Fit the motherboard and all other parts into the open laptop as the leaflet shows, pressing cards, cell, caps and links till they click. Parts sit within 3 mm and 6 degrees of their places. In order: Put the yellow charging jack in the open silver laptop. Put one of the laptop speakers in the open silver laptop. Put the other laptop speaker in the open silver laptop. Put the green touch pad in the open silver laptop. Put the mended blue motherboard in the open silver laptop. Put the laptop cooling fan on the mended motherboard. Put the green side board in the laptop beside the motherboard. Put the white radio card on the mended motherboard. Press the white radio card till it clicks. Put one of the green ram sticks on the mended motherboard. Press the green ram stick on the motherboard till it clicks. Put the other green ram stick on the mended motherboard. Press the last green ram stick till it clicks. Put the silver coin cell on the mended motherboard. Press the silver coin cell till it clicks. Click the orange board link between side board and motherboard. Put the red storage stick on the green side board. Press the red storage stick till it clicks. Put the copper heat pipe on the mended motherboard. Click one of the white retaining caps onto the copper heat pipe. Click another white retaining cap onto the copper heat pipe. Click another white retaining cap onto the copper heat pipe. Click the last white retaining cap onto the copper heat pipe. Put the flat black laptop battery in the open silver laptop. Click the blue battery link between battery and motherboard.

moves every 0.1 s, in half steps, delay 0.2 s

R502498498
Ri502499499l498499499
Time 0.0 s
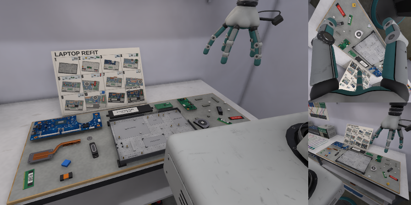C531 R573541400500600500404500472158t500410647i585472647m553573647r447573647l415472647e568430310

Ri510497495l490497495
Ri519494489l481494489
Ri518494489l482494489
Ri516495489l484495489
Ri512496490l488496490
hold
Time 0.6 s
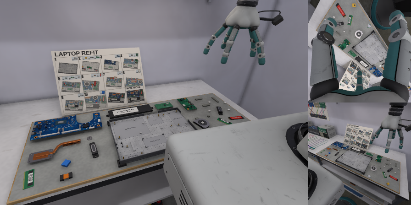C531 R573541400500600500404500472158t500410647i600467639m553573647r447573647l400467639e568430310

Ri505499496l495499496
hold
R489502496500504500500t500504500i501500500m498497500r502497500l499500500
R469508493500508500500t500507500m496494500r504494500
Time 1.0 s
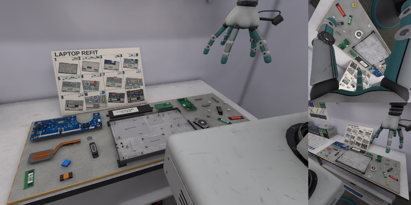C531 R573541400500600500404500472158t500410647i612464629m553573647r447573647l388464629e568430310

R443516490500514500500t500510500m494492500r506492500
R419522486500522500500t500511500m494491500r506491500
R403526484500526500500t500509500m494491500r506491500
R397528485502528500500t500507500m494491500r506491500
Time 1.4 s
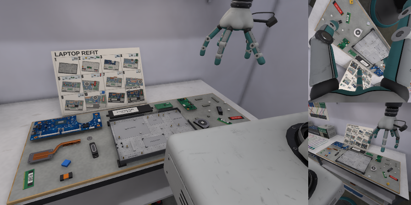C531 R566543399500600500403500477150t500417647i613464629m549567647r451567647l387464629e566430310

R397530485502528502500t500505500m493491500r507491500
R395530484500528502500t500505500m493491500r507491500
R395530484500528502500t500506500m493491500r507491500
R395528484502528502500t500507500m493491500r507491500
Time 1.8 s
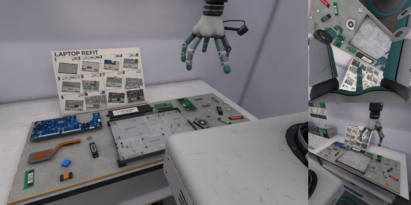C531 R545549396501600500400501497125t500427647i613464629m541556647r459556647l387464629e561431312

R397528485500528502500t500508500m493491500r507491500
R397528485500528502500t500508500m493491500r507491500
R397530485500528502500t500509500m493490500r507491500
R397530483502528502500t500509500m493490500r507490500
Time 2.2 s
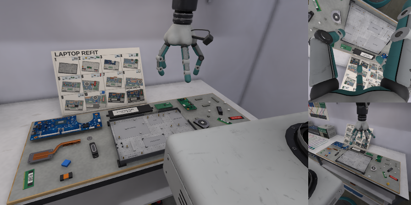C531 R522556393501600500402501518103t500435647i613464629m533546647r467546647l387464629e553434316

R403526486502526502500t500509500m493490500r507490500
R415522488500524502500t500509500m493490500r507490500
R435518491500518502500t500510500m493490500r507490500
R455512492500512502500t500511500m493490500r507490500
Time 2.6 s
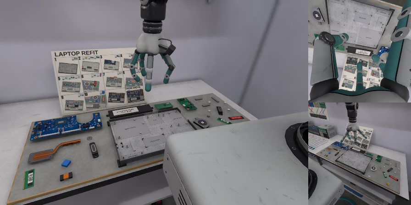C531 R499562390501600500408501538078t500446647i613464629m525535647r475535647l387464629e543438321

R472506495500508502500t500511499m493490499r507490499
R487504496t500511499m496495499r504495499
R494500497502502502500t500511500m496495500r504495500
Rt500512500m498497500r502497500
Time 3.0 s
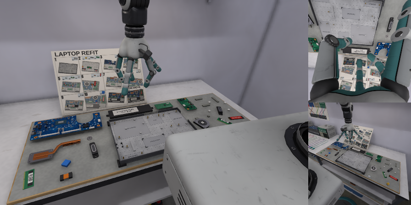C531 R488566388501600500412501548051t500459647i613464629m517524647r483524647l387464629e537441323

Rt500511500
Rt500504498m497496498r503495498
Rt500511494i497501502m493490494r508489494l503501502
Rt500502500i500499500m500500501r500499500l500499500
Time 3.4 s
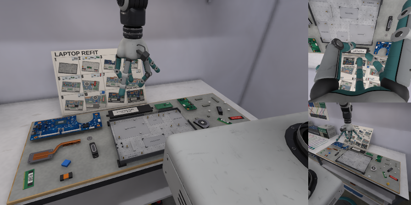C531 R487566388500600500413500548034t500472647i613464629m514519647r486519647l387464629e537441323

Rt500503499i500499500m499498499r501499499l500499500
R504496499t500507497i496501503m496495497r503496497l504501503
Rt500497502i501500499m502503501r497504502l499500499
R505496497t500497502i501500499m502502501r498502501l499500499
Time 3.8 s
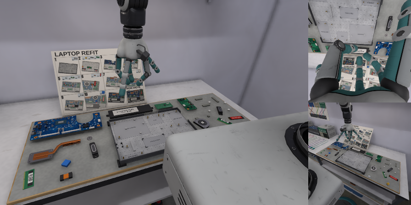C531 R487566388500600500413500548024t500478645i612463630m511515645r489515645l388463630e537441323

Rt500501500i502500498m500500501r501500500l498500498
Rt500499502i504499496m503504502r498503502l496499496
hold
Ri504499496r497504502l496499496
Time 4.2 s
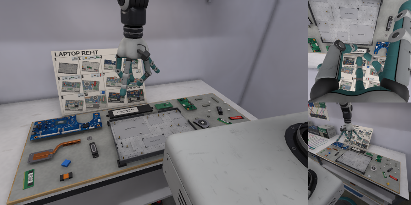C531 R487566388500600500412500548024t500478645i609464632m511515645r488516645l391464632e537441323

hold
hold
R520492501500508500500
R542486501500516500500
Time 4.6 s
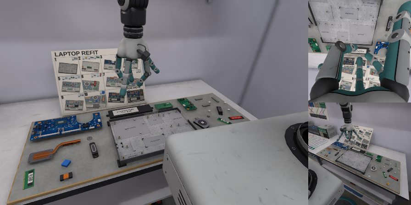C531 R487566388500600500412500548029t500477647i609465633m514518647r487518647l391465633e537441323

R571490502500526500500
R593498504500536500500
R607506506500542500500
R608512506500542500500
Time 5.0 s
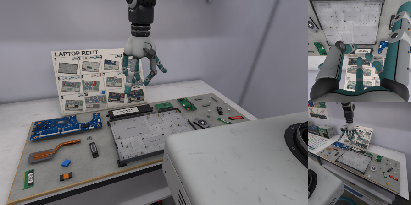C531 R495564388500600500418500558030t500477647i608465633m514519647r487519647l392465633e541439321

R611516505498542500500
R610516507500542498500
R611518505500542498500
R609520504500540498500
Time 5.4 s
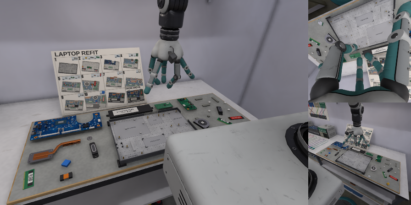C531 R518567390499600500440500580030t500477647i608465633m514519647r487519647l392465633e550436321

R609524504500540498500
R608526506500540498500
R607528506500538500500
R607528506500536500500
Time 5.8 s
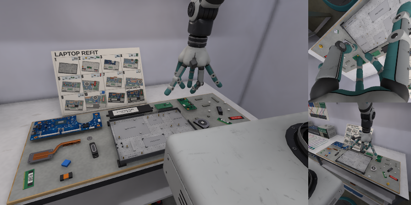C531 R541571391500600500467500594030t500477647i608465633m514519647r487519647l392465633e557436322

R607532504500536498500
R605534504500536498500
R603538503500534498500
R603540505500532498500
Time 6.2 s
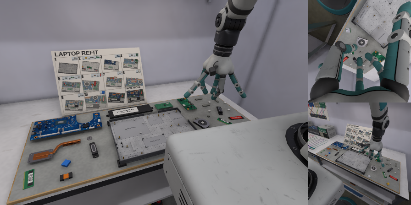C531 R563578393500600500494500600030t500477647i608465633m514519647r487519647l392465633e565438327

R601544505500530498500
R599548505502528498500
R595554504502524498500
R589560503500520498500
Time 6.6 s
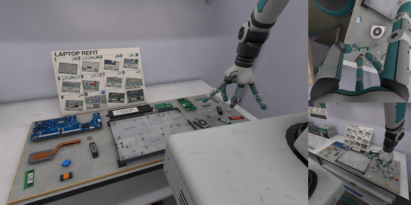C531 R585587394500600499518501598030t500477647i608465633m514519647r487519647l392465633e575443334

R575566503500512498500
R559566502500506500500
R536556500
R518544499
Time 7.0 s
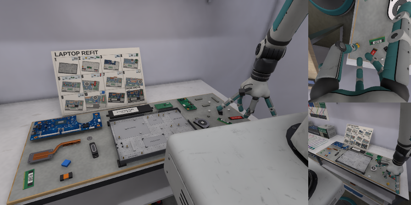C531 R604600395500600499533501595030t500477647i608465633m514519647r487519647l392465633e586452343

R508530499
R502516498
R498506498
hold
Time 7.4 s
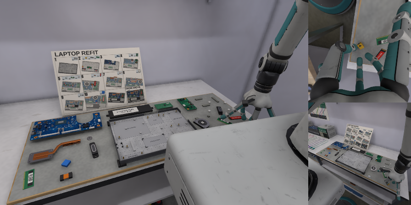C531 R609610396499600499533501594030t500477647i608465633m514519647r487519647l392465633e591459348

hold
hold
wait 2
R498498498
hold
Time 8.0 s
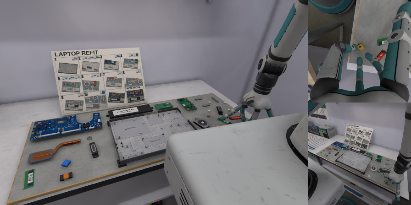C531 R609611396500600499533501594030t500477647i608465633m514519647r487519647l392465633e591460349

hold
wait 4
R500512502
R499524506502500498500
R497530506
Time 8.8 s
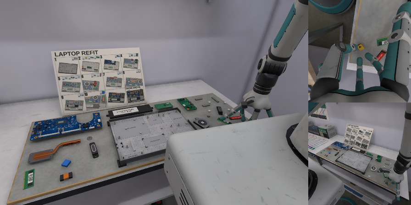C531 R609611396500600500533501594030t500477647i608465633m514519647r487519647l392465633e591460349

R498526502
R500520498
R500516498
R500512498
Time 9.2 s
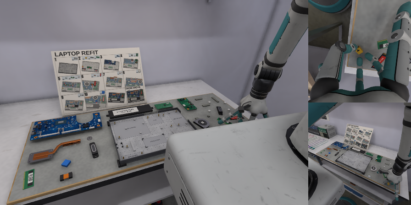C531 R609618397500600500533500594030t500477647i608465633m514519647r487519647l392465633e592464352

R500510498
R500506498
R500504498
hold
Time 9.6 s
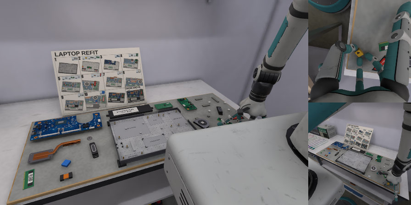C531 R609620397500600500533500594030t500477647i608465633m514519647r487519647l392465633e593466354

hold
Rt500499500
hold
R500504498
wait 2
R500500498t500503500m498498500r502498500
R500496498t500504500m497497500r503497500
Rr503496500
Rt500504500m497496500r503496500l495498496
Rt500504500m497496500r503496500
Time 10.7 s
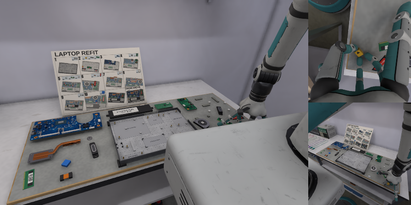C531 R609620397500600500533500594026t500479646i608465633m513517647r488517646l392465633e593466354

Rt500504500m497496500r502496500
R500496498t500502499m499498499r501498499l499499499
R498492498t500505497i502499498m497496497r503496497l503501503
R498488498t500507495i498500501m496495495r504494495l506502505
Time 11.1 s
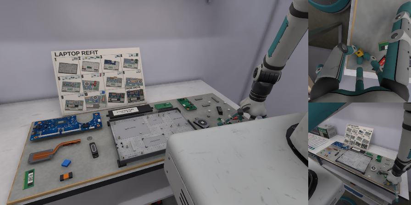C531 R609620397500600500533499594020t500482647i608465633m510514647r490514647l388464630e592466354

R500482498i496501504m497495496l506502506
R500478498t500509496i495502504m496494497r504494497l506502505
R500476498i496501503m497495498l506502505
R500478498i496501503l506502505
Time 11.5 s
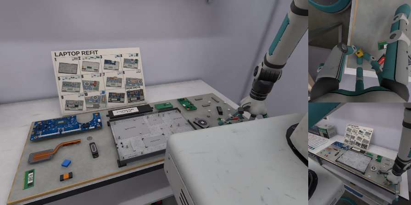C531 R609618397500600500533499594018t500482646i605466637m510514646r490514646l393465634e592465352

R500480498t500508496i496501503m496494497l506502504
R500486498i498501501r504493496l503501502
R498492498
R498496498l503501502
